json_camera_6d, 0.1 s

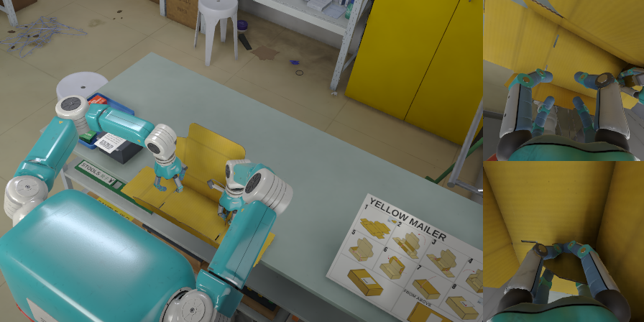R -41 190 1520, -15 76 64, 96 -5 29, 1, tips 0 -6 122, 7 0 123, 0 8 122, -7 0 122. L -219 69 1471, 3 60 80, 79 -51 35, 48, tips 0 31 123, 30 0 123, 0 -30 123, -31 0 123. Base. Camera 2072, 9 -67 -73
{"right": {"position": [-0.041, 0.190, 1.520], "rotation": [-0.252, -0.653, 0.714, 0.955, -0.051, 0.291], "gripper": 0.001, "thumb": [0.000, -0.006, 0.122], "index": [0.007, 0.000, 0.123], "middle": [0.000, 0.008, 0.122], "ring": [-0.007, 0.000, 0.122]}, "left": {"position": [-0.219, 0.069, 1.471], "rotation": [-0.619, -0.614, 0.491, 0.785, -0.510, 0.352], "gripper": 0.048, "thumb": [0.000, 0.031, 0.123], "index": [0.030, 0.000, 0.123], "middle": [0.000, -0.030, 0.123], "ring": [-0.031, 0.000, 0.123]}, "base": [0.000, 0.000, 0.000]}

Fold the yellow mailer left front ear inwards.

{"right": {"position": [-0.042, 0.204, 1.532], "rotation": [-0.261, -0.635, 0.727, 0.950, -0.036, 0.310], "gripper": 0.000, "thumb": [0.001, 0.020, 0.100], "index": [-0.032, 0.000, 0.082], "middle": [0.000, -0.028, 0.086], "ring": [0.030, 0.000, 0.084]}, "left": {"position": [-0.224, 0.064, 1.467], "rotation": [-0.480, -0.681, 0.553, 0.876, -0.412, 0.253], "gripper": 0.048, "thumb": [0.000, 0.031, 0.123], "index": [0.030, 0.000, 0.123], "middle": [0.000, -0.031, 0.123], "ring": [-0.032, 0.000, 0.123]}, "base": [0.000, 0.000, 0.000]}
